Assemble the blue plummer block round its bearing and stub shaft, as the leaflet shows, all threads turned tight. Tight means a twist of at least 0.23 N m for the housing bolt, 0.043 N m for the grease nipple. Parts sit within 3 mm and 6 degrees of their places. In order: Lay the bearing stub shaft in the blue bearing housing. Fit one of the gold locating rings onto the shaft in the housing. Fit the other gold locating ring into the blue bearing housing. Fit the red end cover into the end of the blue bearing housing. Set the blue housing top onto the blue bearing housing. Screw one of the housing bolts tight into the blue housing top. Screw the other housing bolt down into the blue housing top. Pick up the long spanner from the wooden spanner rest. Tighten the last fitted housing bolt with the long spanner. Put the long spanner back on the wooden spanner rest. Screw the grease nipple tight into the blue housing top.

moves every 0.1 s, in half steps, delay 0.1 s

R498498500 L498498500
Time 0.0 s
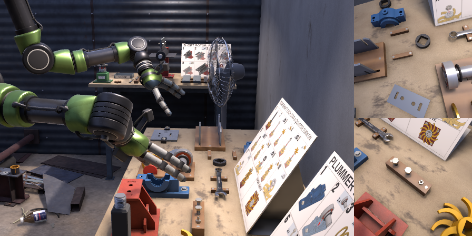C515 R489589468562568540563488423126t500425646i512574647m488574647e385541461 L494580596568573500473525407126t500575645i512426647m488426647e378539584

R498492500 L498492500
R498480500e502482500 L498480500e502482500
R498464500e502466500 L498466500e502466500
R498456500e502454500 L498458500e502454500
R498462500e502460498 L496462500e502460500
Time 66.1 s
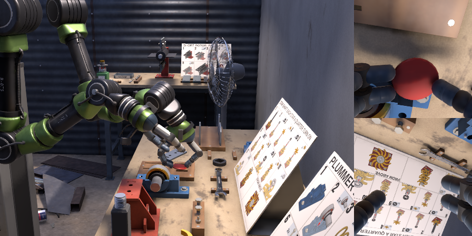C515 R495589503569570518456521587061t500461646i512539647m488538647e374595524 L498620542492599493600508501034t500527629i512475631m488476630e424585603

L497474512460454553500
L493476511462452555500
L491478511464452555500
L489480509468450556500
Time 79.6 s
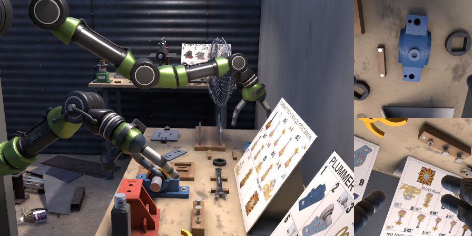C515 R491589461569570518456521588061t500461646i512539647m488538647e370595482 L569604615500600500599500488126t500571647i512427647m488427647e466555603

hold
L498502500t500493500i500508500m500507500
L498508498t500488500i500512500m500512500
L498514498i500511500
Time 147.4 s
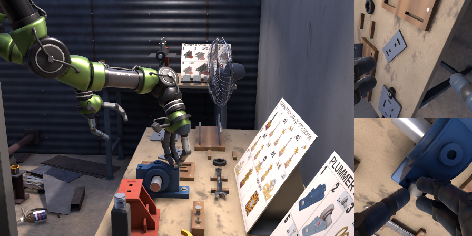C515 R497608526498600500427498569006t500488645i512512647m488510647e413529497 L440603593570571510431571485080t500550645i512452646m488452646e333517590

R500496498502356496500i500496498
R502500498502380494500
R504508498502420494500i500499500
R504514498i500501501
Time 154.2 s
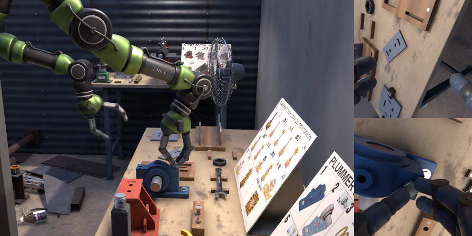C515 R497608526501600502589498546005t500488646i512510647m488510647e441512504 L440603593570571510431571485080t500550645i512452646m488452646e333517590

R500498494496330498500
R502498494496330498500
R502498494496330496500
R504496496496330496500
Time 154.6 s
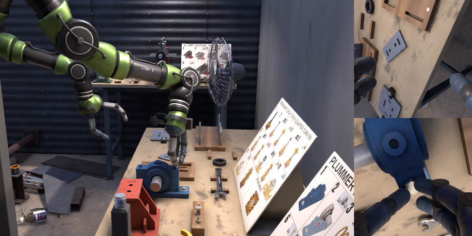C515 R497608526499600502520498598005t500488646i512510647m488510647e430519504 L440603593570571510431571485080t500550645i512452646m488452646e333517590

R502496498496330496500
R502496498498330494500
R502496500500330494500
R502496500500336494500
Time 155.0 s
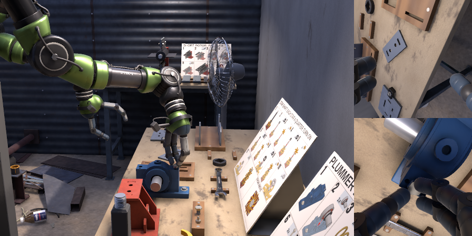C515 R497608526497600501436498577005t500488646i512510647m488510647e415528498 L440603593570571510431571485080t500550645i512452646m488452646e333517590

R504496500502350494500
R504496500502364494500
R506504500502400494500
R506510500502440494500
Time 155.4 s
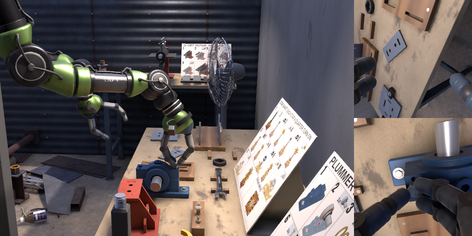C515 R497608526497600499400497505005t500488646i512510647m488510647e405532490 L440603592570571510431571485080t500550645i512452646m488452646e333517590

R504516498502472494500
R500518496502492496500
R500520496500526498500m500498500
R502520494500562500500i500499500m500498500
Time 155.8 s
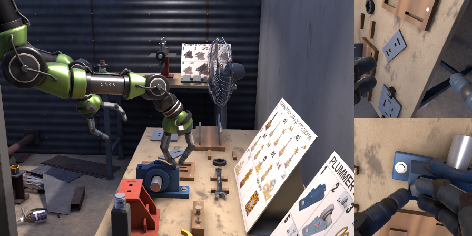C515 R497608527500600500402500479006t500488646i512511646m488511646e404533489 L439603593570570510431571485080t500550645i512452646m488452646e333517590

R502518494500598500500
R502518494500626498500m500498501
R502516496498648498500i500502502
R502508496498662496500
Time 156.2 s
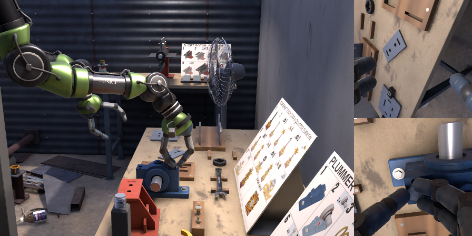C515 R497610526498600501402498518005t500488646i512509646m488511646e406532491 L440603592570570510431571485080t500550645i512452646m488452646e333517590

R502508496496668496500t500502499
R502508496496670496500
R504508496496670496500
R504508496496672498500t500503499i500502502m500498500
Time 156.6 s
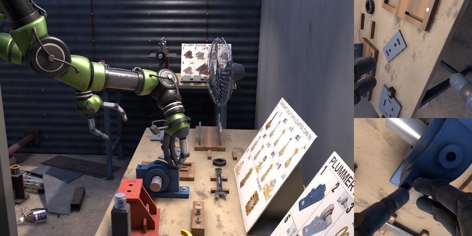C515 R496610526499600502449498586006t500487646i512509646m488510647e417527499 L439603592570570510431571485080t500550645i512452646m488452646e333517590

R502506496494672500500
R502506496496672500500t500504499
R502506496496670500500
R500506496496670500500t500505499i500503503
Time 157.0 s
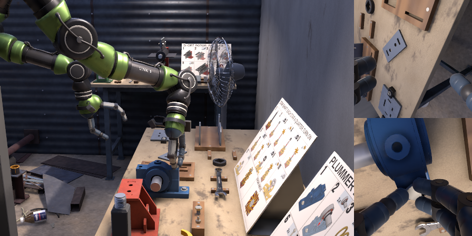C515 R496610526500600502536498593005t500487646i512508646m488509647e434516506 L439603593570570510431571485080t500550645i512452646m488452646e333517590

R500506496496670502500t500506499i500504503
R500508498498672502500m500501500
R500508498500672502500t500507498i500505502
R502508500500672500500t500508498
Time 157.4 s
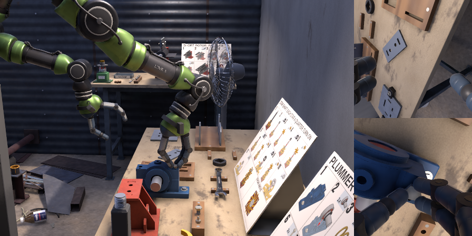C515 R496610526501600500595499531006t500486646i512510647m488509647e446506505 L440603593570570510431571485080t500550645i512452646m488452646e333517590

R502508500500672500500m500501500
R504508500500672500500i500503501
R504508500500672500500t500509497
R506508500502672498500i500501500
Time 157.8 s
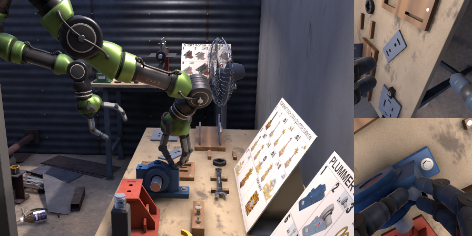C515 R496610527500600499583500445007t500487646i512512648m488510647e436518495 L440603592570570510431571485080t500550645i512452646m488452646e333517590

R506508500500672498500i500499499
R508506497502672498500t500508498i500498499
R508506495502670498500i500497498
R504506496502660498500
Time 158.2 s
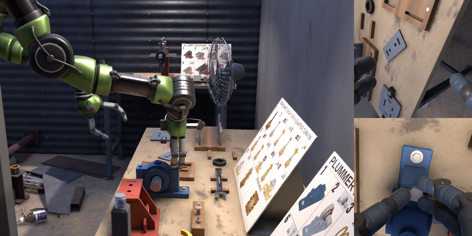C515 R496610527499600499509499400006t500489645i512513648m488512647e419528489 L440603593570570510431571485080t500550645i512452646m488452646e333517590

R502508494502648498500i500498498m500495499
R500506498502622496500i500499500
R500502498502580496500t500504498m500492498
R498486500t500503499i500500501m500491498
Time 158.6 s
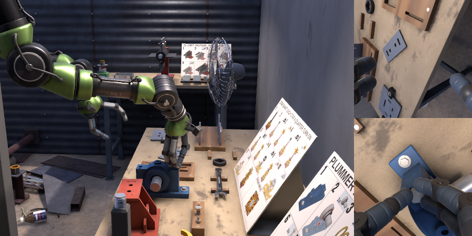C515 R497610526498600499435498424004t500491645i512510646m488515648e408532488 L440603593570570510431571485080t500550645i512452646m488452646e333517590

R500458500m500490498
R500444500m500490497
R502450500t500497501m500492497
R498470500t500495502m500501500
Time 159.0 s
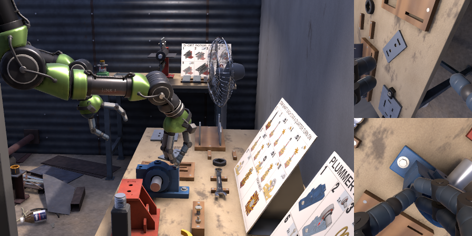C515 R498606526500600500422500437000t500494644i512510647m488508646e404533487 L440603592570571510431571485080t500550645i512452646m488452646e333517590

Rt500495501m500504501
hold
hold
hold
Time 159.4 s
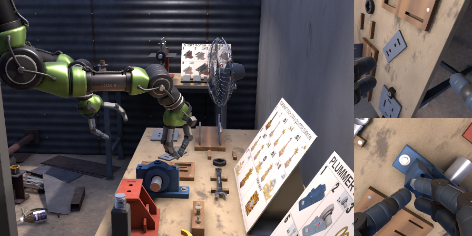C515 R497602526500600500422500437003t500489645i512510647m488509646e403533487 L440603592570571510431571485080t500550645i512452646m488452646e333517590

hold
hold
R496498500
R494498500
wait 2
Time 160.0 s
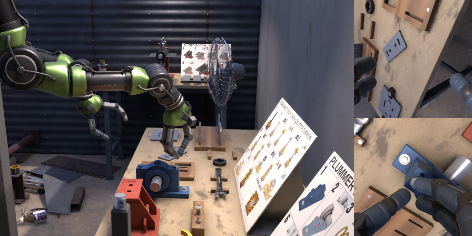C515 R497602527500600500422500437004t500489645i512510647m488509646e403533487 L440603592570571510431571485080t500550645i512452646m488452646e333517590

hold
hold
R498516498500462500500
R496532498500424500500
R496538498500386500500
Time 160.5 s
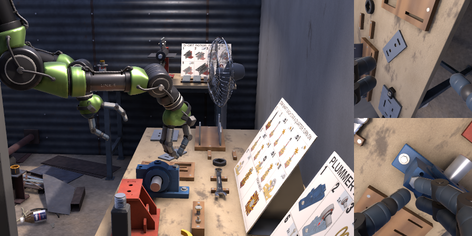C515 R497602527500600500424500435004t500489645i512510647m488509646e403533487 L440603592570571510431571485080t500550645i512452646m488452646e333517590

R498526500500362500500
R498514502502346500500
R498502502504336500500
R496498502504332500500
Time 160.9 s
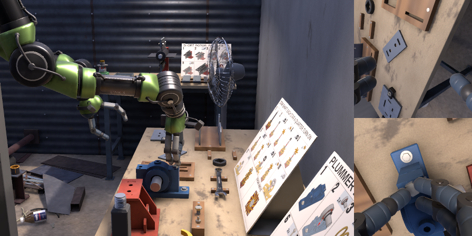C515 R496608526500600498479498402004t500489645i512510647m488509646e412531488 L440603592570570510431571485080t500550645i512452646m488452646e333517590

R496496500502330502500
R494496500502330502500
R494496498500330504500
R494496496500332504500
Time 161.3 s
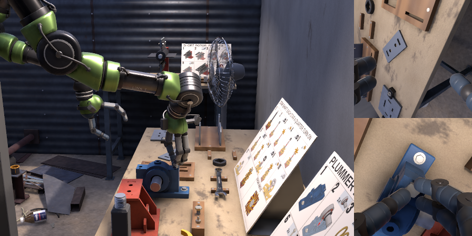C515 R496608526502600499563498422004t500489645i512510647m488509646e427524492 L440603592570571510431571485080t500550645i512452646m488452646e333517590

R494494496498332504500
R496496494496332502500
R496496494496330502500
R498496494496330502500
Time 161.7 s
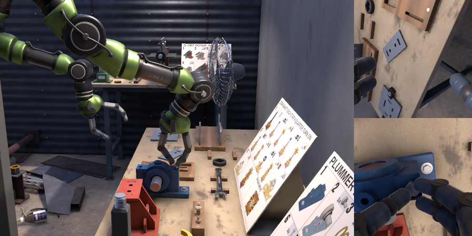C515 R496608526501600501600499500004t500489645i512510647m488509646e439514500 L440603593570571510431571485080t500550645i512452646m488452646e333517590

R498496494496330500500
R502496494496330500500
R502498494496330498500
R502498494496330498500
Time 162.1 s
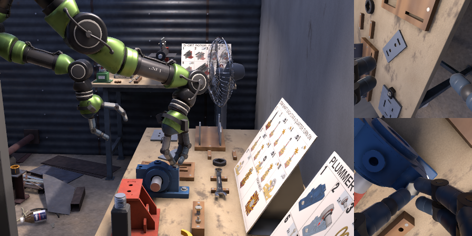C515 R496608526500600502562498578004t500489645i512510647m488509646e436515505 L440603593570571510431571485080t500550645i512452646m488452646e333517590

R502498496496330496500
R504496496496330496500
R504496498498328496500
R504496498498328496500
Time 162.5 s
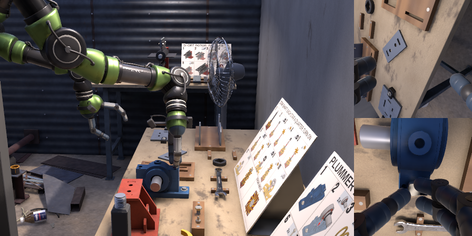C515 R496608526498600502478498598004t500489645i512510647m488509646e422524502 L440603593570571510431571485080t500550645i512452646m488452646e333517590

R502496498500328494500
R502496500500336494500
R502496500501348492500
R504496502501362492500
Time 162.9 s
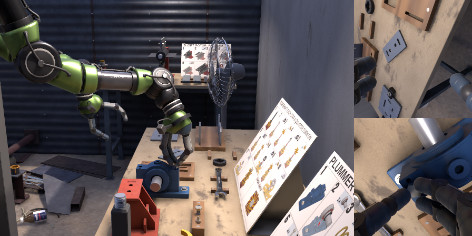C515 R496608526497600500410497543004t500489645i512510647m488509646e408531493 L440603593570571510431571485080t500550645i512452646m488452646e333517590

R506502500501396492500
R506508500502436494500
R504514500
R502514500
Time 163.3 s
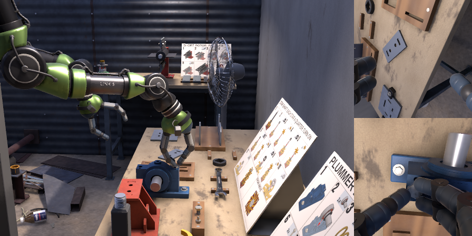C515 R497609526499600499402499483004t500489645i512510647m488509646e403533489 L440603592570570510431571485080t500550645i512452646m488452646e333517590

R500514498502522500500
R498514496500560500500m500501502
R500512496500594500500
R500512496498624498500m500503503
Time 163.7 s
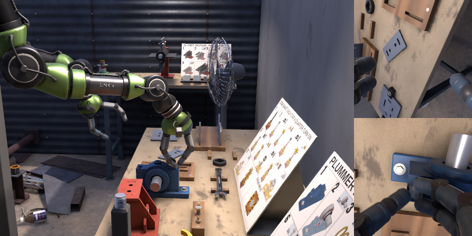C515 R497609526499600500401499487003t500489645i512510647m488508644e404533489 L440603592570570510431571485080t500550645i512452646m488452646e333517590

R502512496498646498500m500505504
R502510494498662496500
R502510494498668496500m500507505
R502510494496672498500m500509506
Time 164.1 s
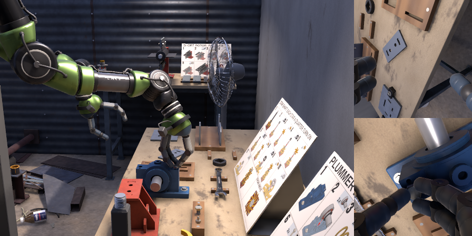C515 R496609526498600502416498554002t500489645i512510647m488506644e410531494 L440603592570570510431571485080t500550645i512452646m488452646e333517590

R502510494496672498500m500510506
R500510494494672500500m500511506
R500510494494670502500m500512507
R498510494496670502500t500501500m500514507
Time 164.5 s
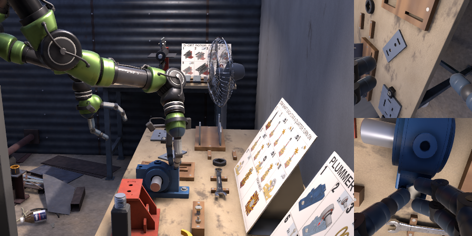C515 R496609526501600503489497599002t500488645i512510647m488505644e424523503 L439603593570570510431571485080t500550645i512452646m488452646e333517590

R497510492496670502500m500515508
R495510492496672502500m500517508
R494510494498672504500t500502500m500519508
R494510494498672504500m500520508
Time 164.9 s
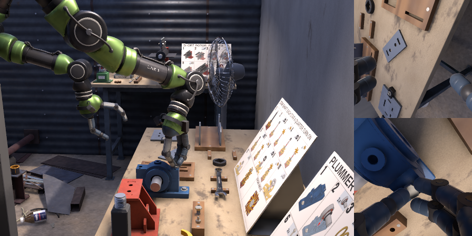C515 R496609527502600501571498571002t500488646i512510647m488504644e440512506 L440603593570570510431571485080t500550645i512452646m488452646e333517590

R494508496500672504500m500506501
R496508498500672502500m500493496
R498508500500670502500m500490495
R498510502502670500500t500500502m500492497
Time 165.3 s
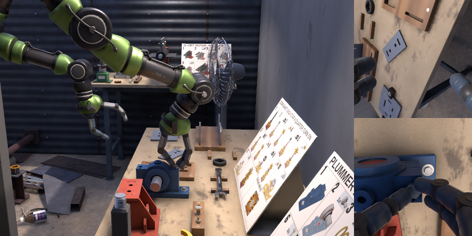C515 R496610526501600500599499488007t500490645i512510647m488518650e441513500 L440603592570570510431571485080t500550645i512452646m488452646e333517590

R500510502502670500500t500498502
R500512500502672500500
R502512500502672500500
R502512498502672500500t500495503
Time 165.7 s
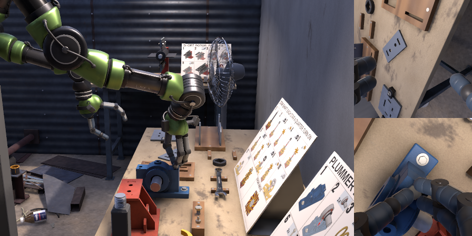C515 R496609527501600499554499416000t500492644i512510647m488510647e427524491 L440603592570570510431571485080t500550645i512452646m488452646e333517590

R502512498502670500500t500494503
R500510496502662500500
R498508498502650498500t500496502
R500506498502626496500t500498501
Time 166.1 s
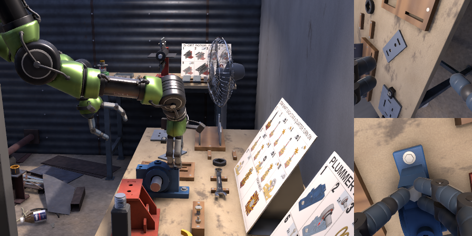C515 R497610527499600499468499405006t500488647i512510647m488512647e412531488 L440603592570570510431571485080t500550645i512452646m488452646e333517590

R502502500500584496500m500498499
R500488500500546496500t500499500i500501500
R500462500t500500499m500497499
R500442500t500501499
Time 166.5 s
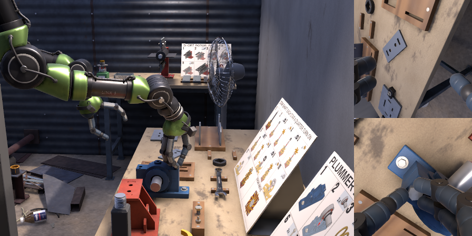C515 R497610526500600500424500435007t500486647i512509647m488512647e405533487 L440603593570570510431571485080t500550645i512452646m488452646e333517590

R500448500t500502499
Rt500502499m500500499
Rm500501500
hold
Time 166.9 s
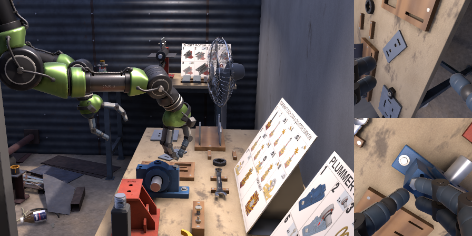C515 R497603526501600500422500438005t500488646i512510647m488509646e403533487 L440603592570571510431571485080t500550645i512452646m488452646e333517590

hold
hold
B499495505
B497483515
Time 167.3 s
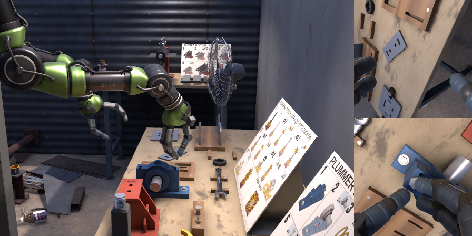C515 R497602526500600500422500438005t500489645i512510647m488510646e403533487 L440603592570571510431571485080t500550645i512452646m488452646e333517590

B495468528
R495498490502500500500 B493455539
B492446548
B492439553
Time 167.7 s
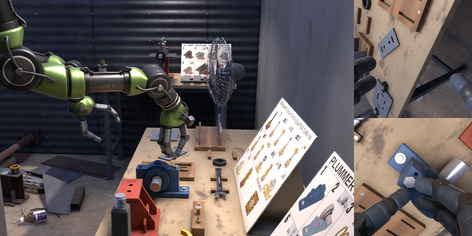C515 R494602525500600499428500431005t500489645i512510647m488510646e403534478 L432603586569571516433571478080t500550645i512452646m488452646e327517578

B492437556
B492438554
B492444550
B493453542
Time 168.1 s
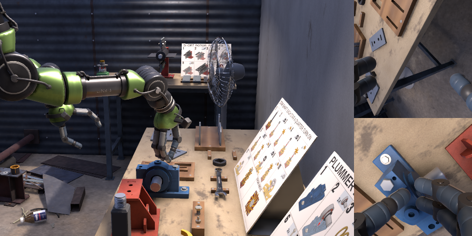C515 R490602518500600500439500421005t500489645i512510647m488510646e408533460 L419602568566570526437571469080t500550645i512452646m488452646e317517545

B495466532
B497479519
hold
hold
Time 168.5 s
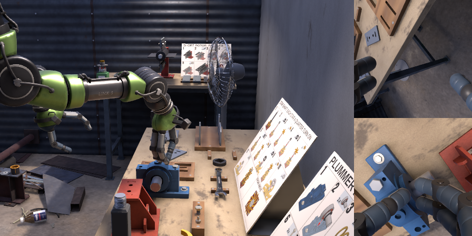C515 R489602515500600500446500416005t500489645i512510647m488510646e412533449 L414602560564570532440571464080t500550645i512452646m488452646e314517525

hold
hold
hold
hold
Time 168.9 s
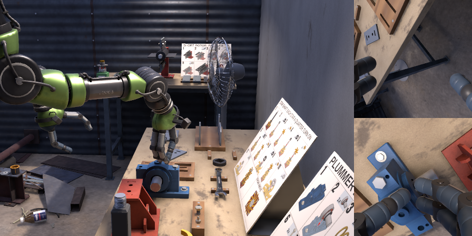C515 R489602517500600500446500416005t500489645i512510647m488510646e412533449 L414603562564571531439571463080t500550645i512452646m488452646e314517525

hold
hold
hold
hold
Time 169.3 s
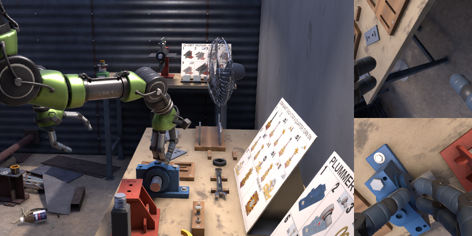C515 R489602516500600500446500416005t500489645i512510647m488510646e412533449 L414603560564570532439571464080t500550645i512452646m488452646e314517525

R513500481500492500500t500493500i500507499m500507500
R530500456500482500500t500489500i500511499m500511500
R554502425500472500500i500510500
R569504404500462500500
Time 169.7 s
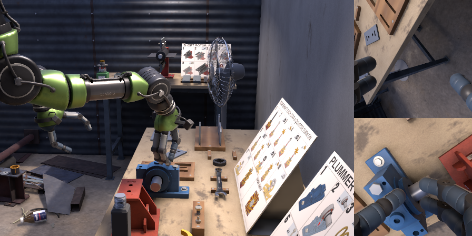C515 R491602513500600500450500414019t500481645i512517646m488517646e412533448 L414603561564571531439571464080t500550645i512452646m488452646e314517525

R579514392500456500500
R581528390500454500500
R575552399500454500500
R565570411500456500500
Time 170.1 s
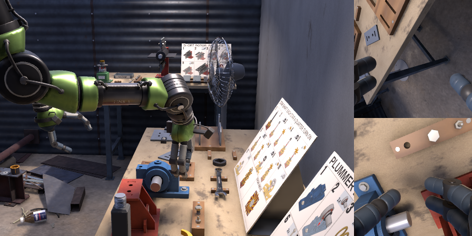C515 R503605497500600500470500405026t500478645i512521647m488521646e419532447 L414603561564570531439571464080t500550645i512452646m488452646e314517525

R548576434500460500500
R532568454500468498500
R517546473500480498500
hold
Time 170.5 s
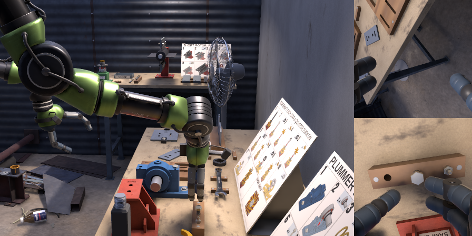C515 R511617487500600500490500400026t500478645i512521647m488521646e432528447 L414603561564571531439571464080t500550645i512452646m488452646e314517525

hold
hold
hold
hold
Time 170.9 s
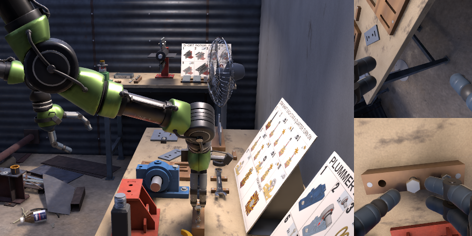C515 R512618485500600500493500400026t500478645i512521647m488521646e435527447 L414603561564570531439571464080t500550645i512452646m488452646e314517525

R500512500500498500500
R502522500500496500500
R502530500
R501530502
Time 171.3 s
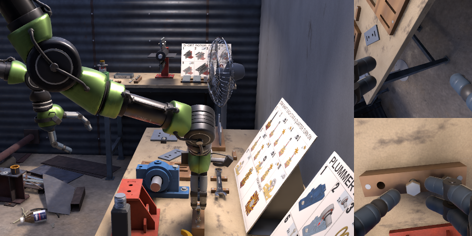C515 R512621485500600500494500400026t500478645i512521647m488521646e436526447 L414603561564571531439571464080t500550645i512452646m488452646e314517525

hold
hold
R498504500
hold
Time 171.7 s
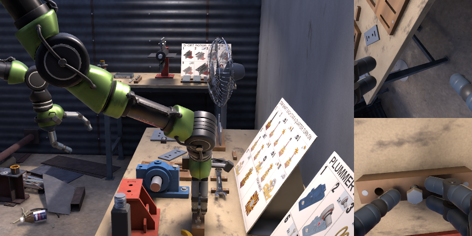C515 R512624486500600500495500400026t500478645i512521647m488521646e440524448 L414603561564571531439571464080t500550645i512452646m488452646e314517525

hold
hold
Rt500504500i500496500m500496500
R498498500t500505500i500495500
Rt500505500i500495500m500496500
